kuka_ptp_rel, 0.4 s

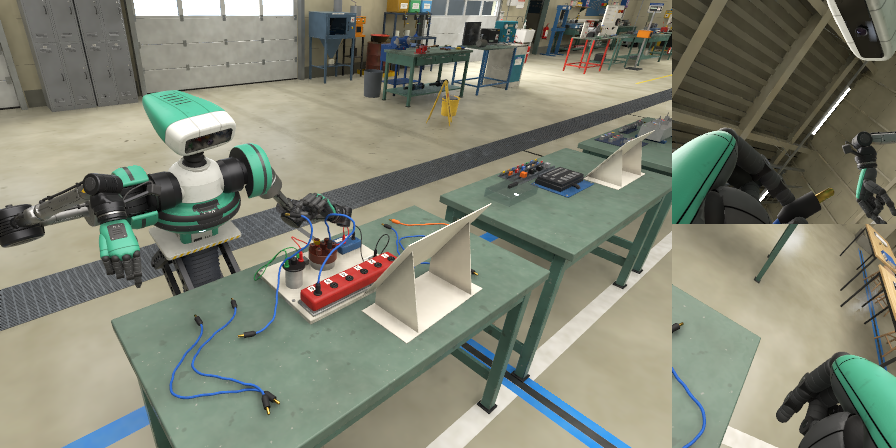R joints 117 80 -76 119 81 -90 45, 466 -324 320, 1 1 -100, 99 -14 1, 16, tips 15 25 124, 16 68 125, 6 44 74, -10 40 66, -21 39 60. L joints 2 35 17 117 -25 70 97, 379 193 292, 23 -97 -10, 14 14 -98, 4, tips 18 -33 124, 16 -59 125, 6 -45 63, -10 -43 56, -22 -42 50. Torso joints 215. Base. Camera 1362 -487 917, -67 57 -48, 63 77 4

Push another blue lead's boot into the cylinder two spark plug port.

R: GRIP(15.1)
L: PTP_REL {A1 -0.45, A2 0.99, A3 1.89, A4 -0.39, A5 -1.32, A6 2.54, A7 -2.29}
L: GRIP(0.0)
